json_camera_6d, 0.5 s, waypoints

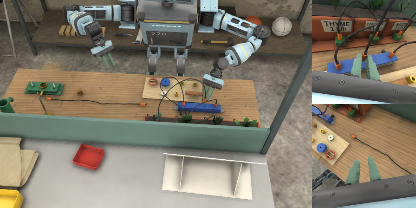R -253 -216 1722, 38 86 35, -76 51 -42, 21. L 277 -36 1734, -42 90 -11, -87 -37 32, 12. Base. Camera 1398, -1 -64 -77
{"right": {"position": [-0.253, -0.216, 1.722], "rotation": [0.534, 0.108, -0.839, -0.755, 0.507, -0.416], "gripper": 0.021}, "left": {"position": [0.277, -0.036, 1.734], "rotation": [-0.244, -0.231, -0.942, -0.874, -0.369, 0.317], "gripper": 0.012}, "base": [0.000, 0.000, 0.000]}

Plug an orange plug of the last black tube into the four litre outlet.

{"right": {"position": [-0.253, -0.216, 1.723], "rotation": [0.534, 0.108, -0.839, -0.755, 0.507, -0.415], "gripper": 0.021}, "left": {"position": [0.281, -0.013, 1.752], "rotation": [-0.246, -0.225, -0.943, -0.873, -0.371, 0.316], "gripper": 0.000}, "base": [0.000, 0.000, 0.000]}
